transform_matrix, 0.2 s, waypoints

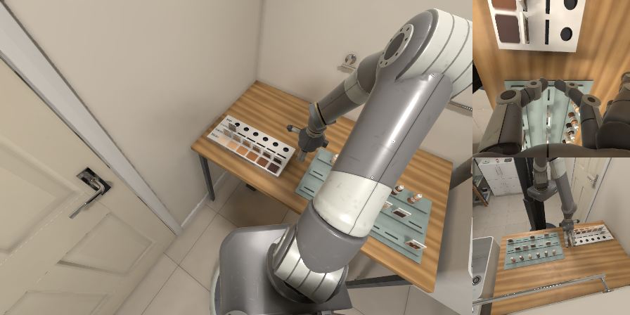R 511 -195 111, 9 -7 -99, 77 -63 11, 11, tips 0 -18 176, 30 125 157, 0 16 178, -30 124 157. Base. Camera 10 150 893, 55 -5 -84, -9 -100 0
matrix: 0.630 0.772 0.087 0.511 0.777 -0.626 -0.072 -0.195 -0.001 0.113 -0.994 0.111; gripper: 0.011; thumb: 0.000 -0.018 0.176; index: 0.030 0.125 0.157; middle: 0.000 0.016 0.178; ring: -0.030 0.124 0.157
base: 0.000 0.000 0.000

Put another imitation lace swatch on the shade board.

matrix: 0.637 0.765 0.095 0.472 0.771 -0.633 -0.074 -0.244 0.003 0.120 -0.993 0.111; index: 0.030 0.124 0.157; middle: 0.000 0.015 0.178
base: 0.000 0.000 -0.001
